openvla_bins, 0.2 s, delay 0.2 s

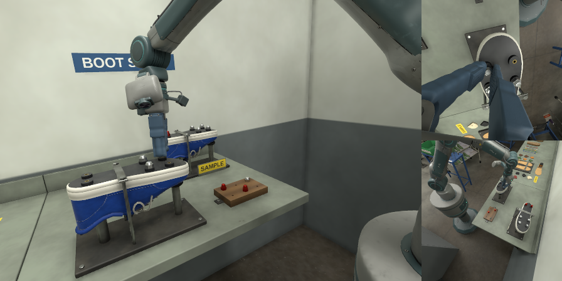R -132 30 563, 7 99 10, 2 10 -99, 12. Camera 353, -7 -97 -25

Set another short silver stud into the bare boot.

126 127 130 134 215 150 28
